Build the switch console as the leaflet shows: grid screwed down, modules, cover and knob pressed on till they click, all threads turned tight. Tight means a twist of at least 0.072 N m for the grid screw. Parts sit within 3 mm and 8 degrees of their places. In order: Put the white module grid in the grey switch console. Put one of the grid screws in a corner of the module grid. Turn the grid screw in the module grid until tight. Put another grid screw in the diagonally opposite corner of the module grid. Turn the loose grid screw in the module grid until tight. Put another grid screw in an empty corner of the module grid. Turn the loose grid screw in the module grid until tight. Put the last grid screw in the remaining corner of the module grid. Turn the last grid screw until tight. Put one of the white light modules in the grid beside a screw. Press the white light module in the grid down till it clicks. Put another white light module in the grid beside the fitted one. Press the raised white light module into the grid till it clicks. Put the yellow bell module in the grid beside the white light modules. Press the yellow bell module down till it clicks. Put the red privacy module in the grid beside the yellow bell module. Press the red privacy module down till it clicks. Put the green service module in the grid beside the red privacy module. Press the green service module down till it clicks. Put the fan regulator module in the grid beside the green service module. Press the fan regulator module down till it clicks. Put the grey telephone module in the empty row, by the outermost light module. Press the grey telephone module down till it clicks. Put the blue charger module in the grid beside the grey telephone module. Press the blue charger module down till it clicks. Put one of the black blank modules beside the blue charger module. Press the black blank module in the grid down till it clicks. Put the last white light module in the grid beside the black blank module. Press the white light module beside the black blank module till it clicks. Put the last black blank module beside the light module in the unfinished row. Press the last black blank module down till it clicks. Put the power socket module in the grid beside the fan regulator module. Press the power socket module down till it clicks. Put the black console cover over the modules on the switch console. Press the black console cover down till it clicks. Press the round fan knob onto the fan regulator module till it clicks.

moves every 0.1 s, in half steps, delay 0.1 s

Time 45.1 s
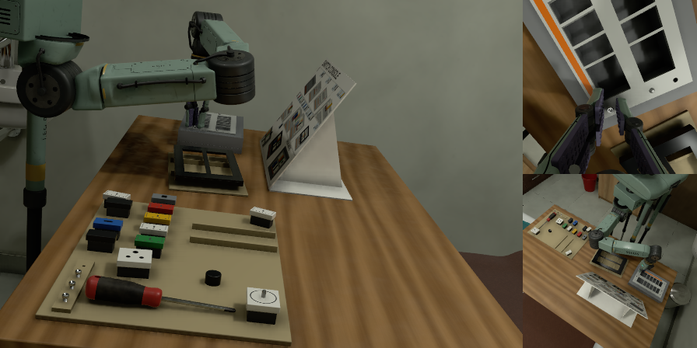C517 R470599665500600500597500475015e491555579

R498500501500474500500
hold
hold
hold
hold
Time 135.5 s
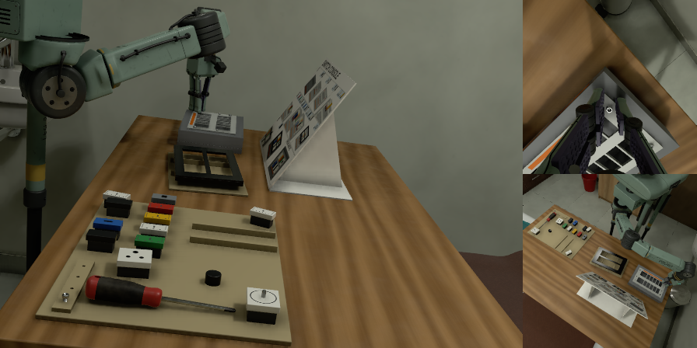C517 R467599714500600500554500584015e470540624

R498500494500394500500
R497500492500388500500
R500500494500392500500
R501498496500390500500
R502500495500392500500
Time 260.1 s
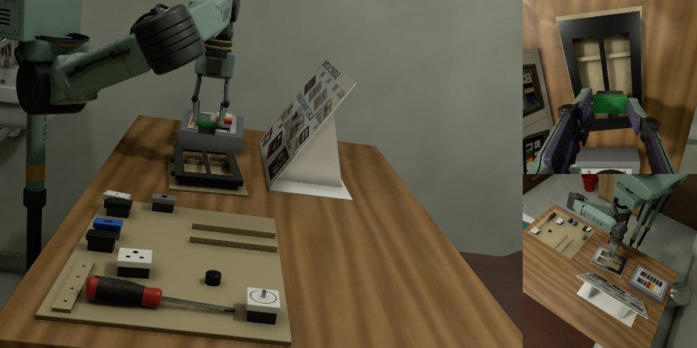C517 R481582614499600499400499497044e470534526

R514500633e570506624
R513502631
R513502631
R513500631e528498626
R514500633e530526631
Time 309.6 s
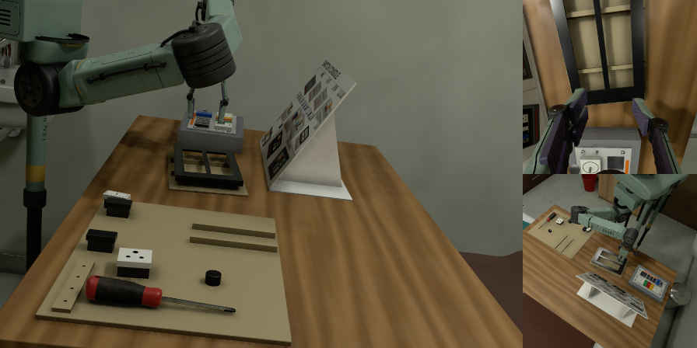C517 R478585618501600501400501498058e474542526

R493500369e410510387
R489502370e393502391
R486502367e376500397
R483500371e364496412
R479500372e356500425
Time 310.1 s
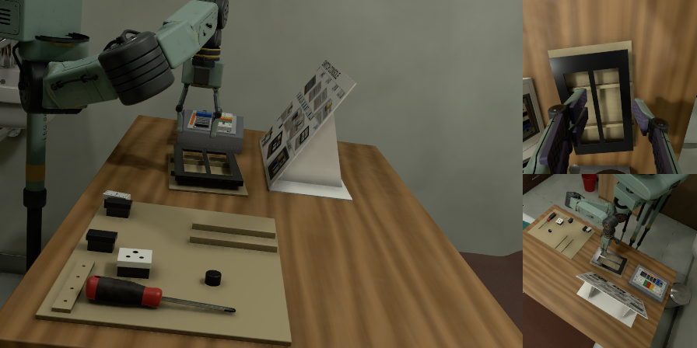C517 R475585584501600501400501498058e444544497

R474500369e346500439
R470500371e336494455
R463500373e331488476
R457500375e338498490
R448502378e341504504
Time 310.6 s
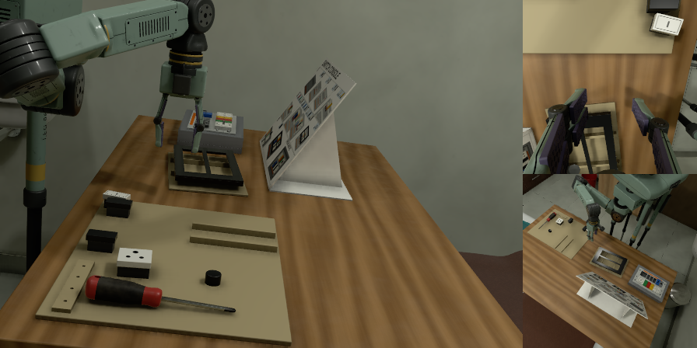C517 R467585550500600501400500498058e401545486

R443508384e344500520
R440520398e360506529
R444530418e383506534
R458540445e416512527
R471548464
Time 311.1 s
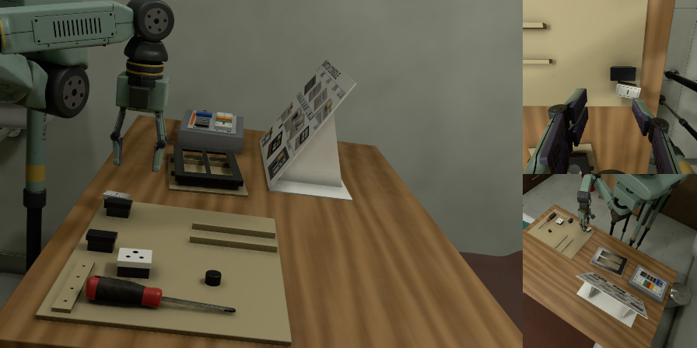C517 R452590525501600501400501498058e367547493

R486540484
R496528493
R499514498498500501500
hold
hold
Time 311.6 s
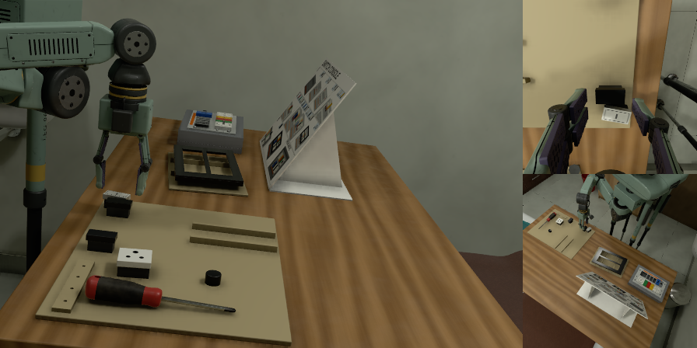C517 R449598521500600500400500498058e365551493

R500508500
R500518500
R500522500500498500500
R500522500
R501520502
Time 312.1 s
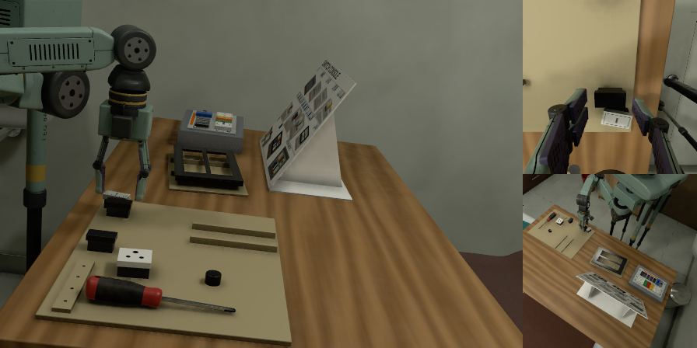C517 R449601521500600500400500497058e364553493

R500516500
R500508500
hold
hold
R500500500500500500475
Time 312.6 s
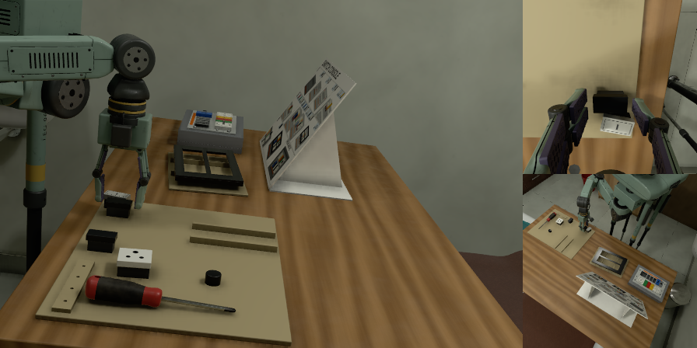C517 R449604521500600500400500497058e364554493

hold
hold
hold
hold
hold
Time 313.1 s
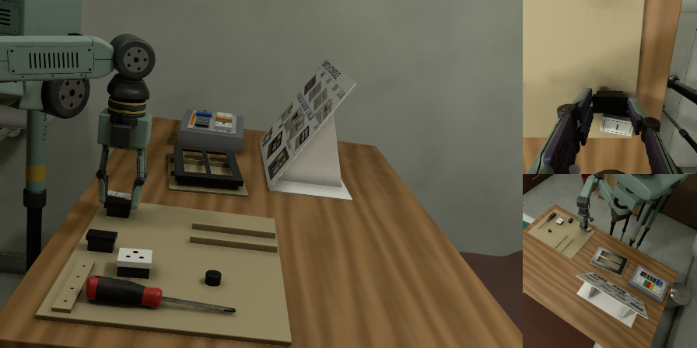C517 R449604521500600500400500497045e364554493

hold
hold
hold
hold
R500482500
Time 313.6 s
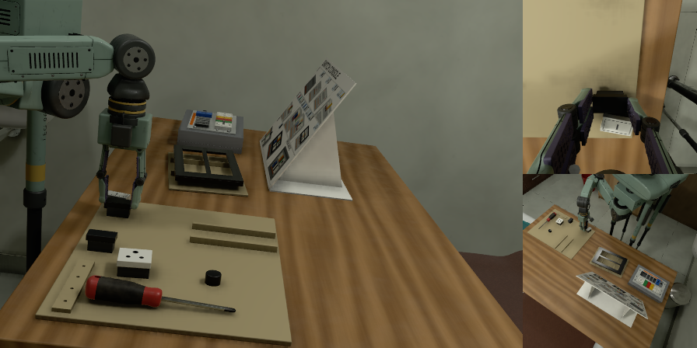C517 R449604521500600500400500497044e364554493

R501460502
R506434506
R517420518
R539424546e560430496
R560438575e592416496
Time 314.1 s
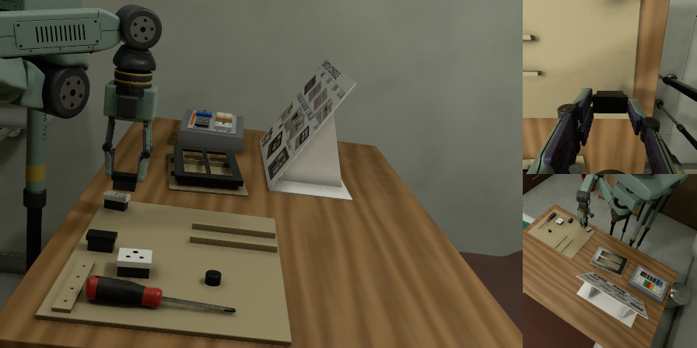C517 R455586528500600500400500497044e371544493

R567460597e611422498
R563480609e628460490
R555494616e645494486
R548500621e649496495
R540502624e652496511
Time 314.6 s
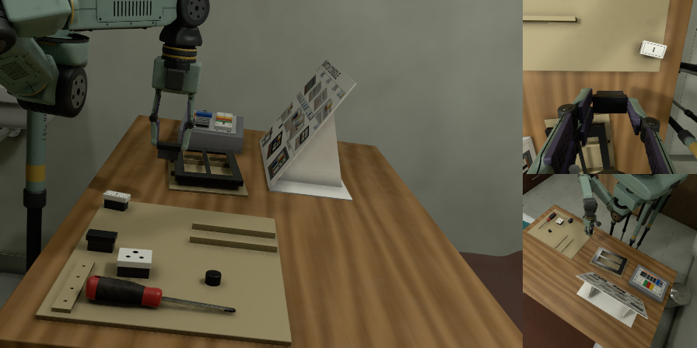C517 R469582554500600499400500497044e406532491

R533500626e658504524
R529500627502502499500e661514538
R525502627e649504557
R520502631e643504571
R513500631e635506585
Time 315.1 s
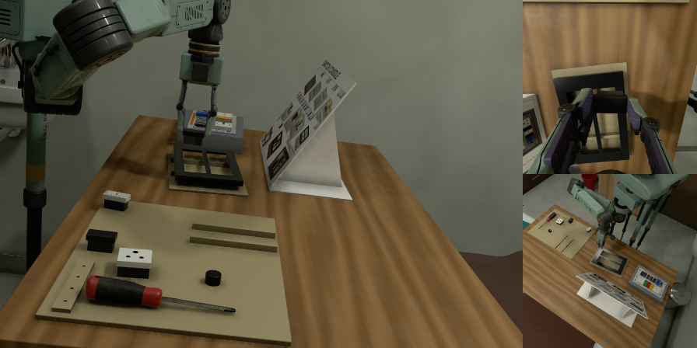C517 R476582587499600499400499498044e445532504

R510502632e624506597
R508502628e612512605
R506500629e596506613
R503500632e586508621
R501500631e573510625
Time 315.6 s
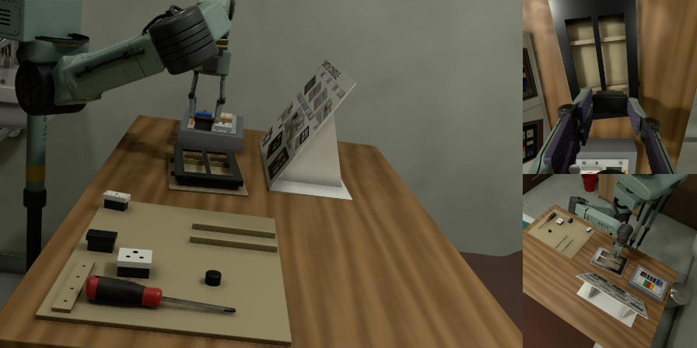C517 R478582622499600499400499498044e474533533

R497502628e553500623
R496502628e537492625
R494500629e536514629
R492500632e529522632
R492504632e513512629
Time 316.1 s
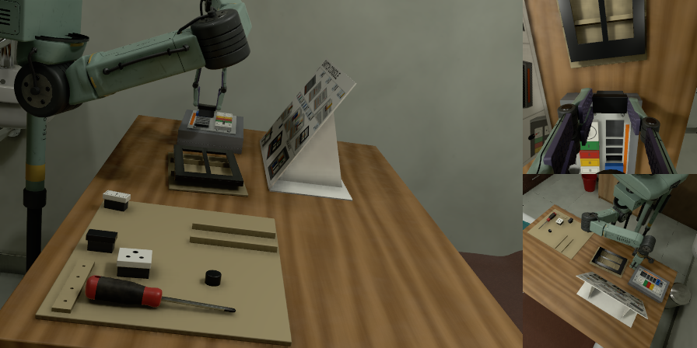C517 R476582656499600499400499498044e485535568

R491504628e496502624
R490504624503500497500e488502618
R490510613
R490516599
R492524581
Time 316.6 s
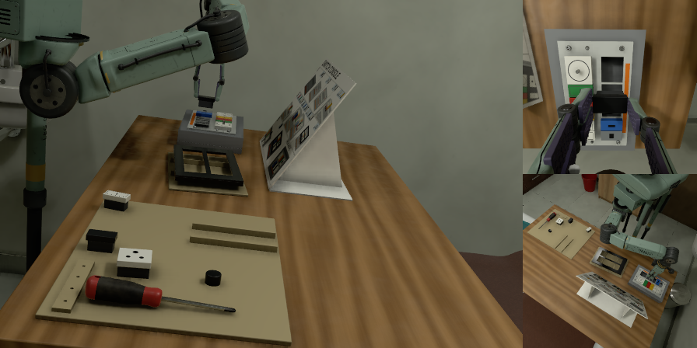C517 R473583686500600499400500498044e482537598

R495530559
R500530532
R501526510
R501516502
hold
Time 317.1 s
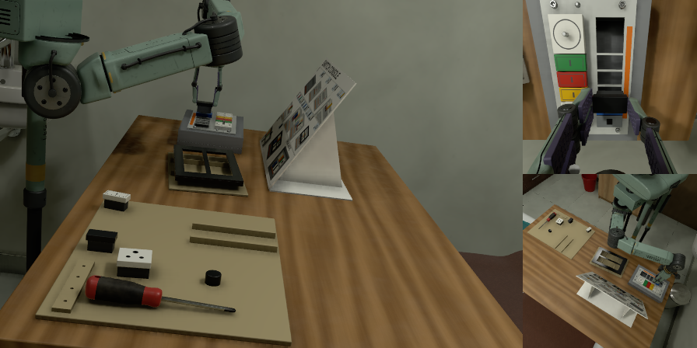C517 R472590694500600500400500498044e481540605

hold
R502500499
hold
R500510500
R500518500
R500520500
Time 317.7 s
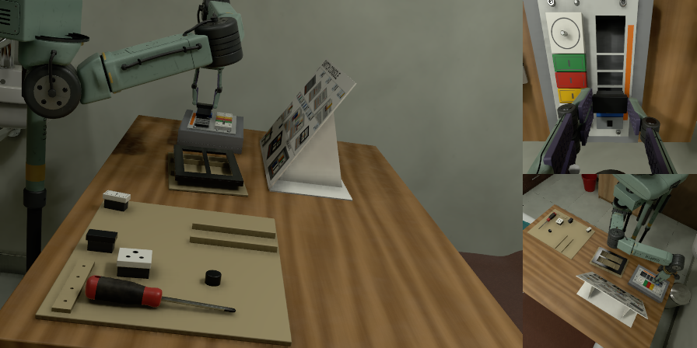C517 R473592695500600500400500497044e481541605

R502516499
R500514500
R500512500
R500514500
R500514500
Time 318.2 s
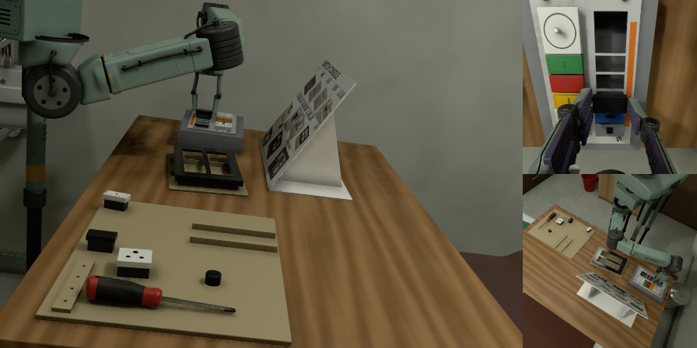C517 R473595695500600500400500498044e482542605

R500512500
hold
hold
R500502500500500500510
R500502500500500500507
hold
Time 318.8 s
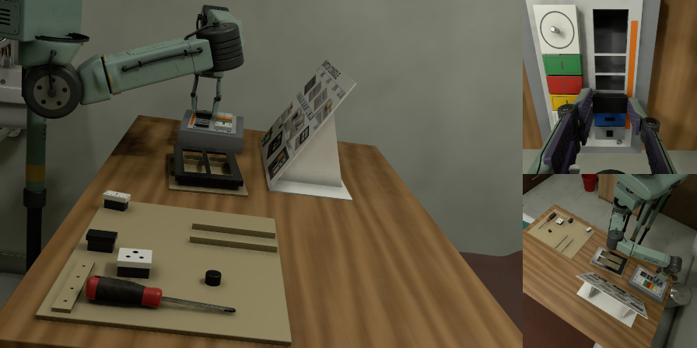C517 R473597695500600500400500498047e482543605

hold
hold
R500490500
R500484500
R500484500
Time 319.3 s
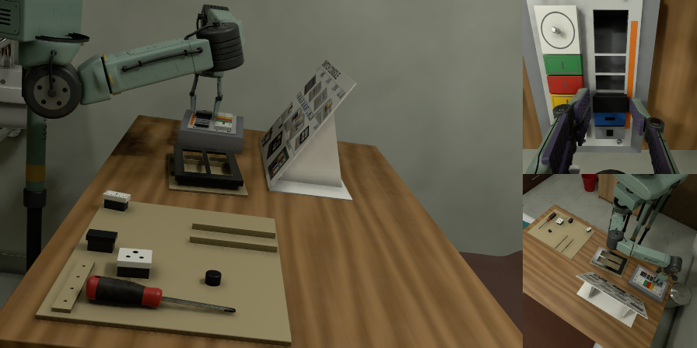C517 R473595695500600500400500498051e482542605

R500490500
hold
hold
R500500500500500500469
hold
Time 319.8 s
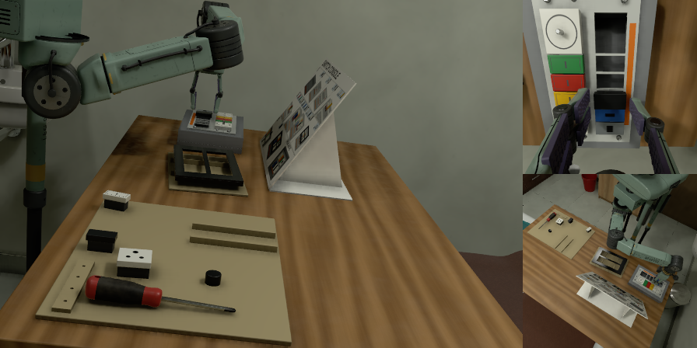C517 R473594694500600500400500498050e482542605

hold
hold
hold
hold
R500502500
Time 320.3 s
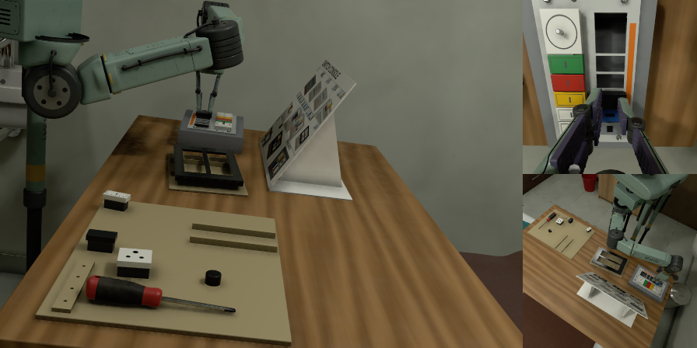C517 R473594694500600500400500498020e482542605

R500508500
R500514500
R500518500
R500520500
R500522500
